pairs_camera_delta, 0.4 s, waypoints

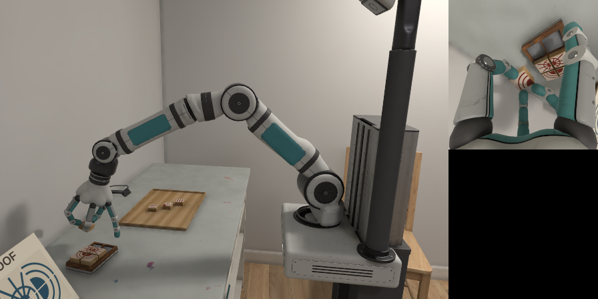R -426 232 1017, -34 92 21, -28 11 -95, 33, tips 0 -27 134, 94 -30 143, 13 19 133, -13 19 133, -93 -30 143. Base. Camera 566, 1 -97 -24

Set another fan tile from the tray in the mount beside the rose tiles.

position x=+24 y=+35 z=+1 rotation rx=-1.6 ry=+1.7 rz=-10.6 grip=-15 thumb thumb_x=+0 thumb_y=+6 thumb_z=-4 index index_x=+0 index_y=+0 index_z=+0 middle middle_x=+1 middle_y=-4 middle_z=-1 ring ring_x=+0 ring_y=-4 ring_z=-1 little little_x=+0 little_y=+0 little_z=+0 | base forward=+0 left=+0 turn_left=+0.0
